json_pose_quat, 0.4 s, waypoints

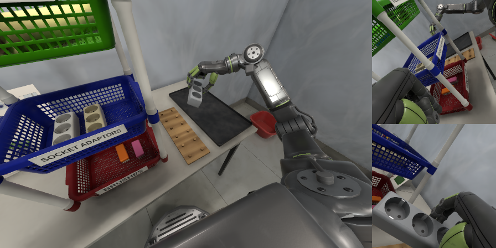R 498 -238 251, 14 47 -87, 44 76 48, 42, tips 15 16 124, 24 73 125, 7 73 125, -10 42 56, -22 42 51. L 196 423 342, 15 -27 -95, -48 82 -30, 0, tips 21 -44 80, 17 -48 124, 6 -44 74, -10 -40 66, -22 -39 59. Base. Head -22 48. Camera 93 -29 532, 62 -25 -74, -38 -93 0
{"right": {"position": [0.498, -0.238, 0.251], "rotation": [0.008, 0.235, 0.938, 0.254], "gripper": 0.042, "thumb": [0.015, 0.016, 0.124], "index": [0.024, 0.073, 0.125], "middle": [0.007, 0.073, 0.125], "ring": [-0.010, 0.042, 0.056], "little": [-0.022, 0.042, 0.051]}, "left": {"position": [0.196, 0.423, 0.342], "rotation": [0.037, -0.256, 0.954, -0.149], "gripper": 0.000, "thumb": [0.021, -0.044, 0.080], "index": [0.017, -0.048, 0.124], "middle": [0.006, -0.044, 0.074], "ring": [-0.010, -0.040, 0.066], "little": [-0.022, -0.039, 0.059]}, "base": [0.000, 0.000, 0.000], "head": [-0.385, 0.837]}

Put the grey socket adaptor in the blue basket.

{"right": {"position": [0.485, -0.140, 0.347], "rotation": [-0.019, 0.024, 0.944, 0.328], "gripper": 0.027, "thumb": [0.017, 0.038, 0.120], "index": [0.023, 0.064, 0.123], "middle": [0.006, 0.063, 0.122], "ring": [-0.011, 0.042, 0.057], "little": [-0.021, 0.041, 0.052]}, "left": {"position": [0.197, 0.424, 0.342], "rotation": [0.036, -0.256, 0.954, -0.150], "thumb": [0.022, -0.045, 0.081], "index": [0.017, -0.048, 0.125], "little": [-0.022, -0.038, 0.060]}}
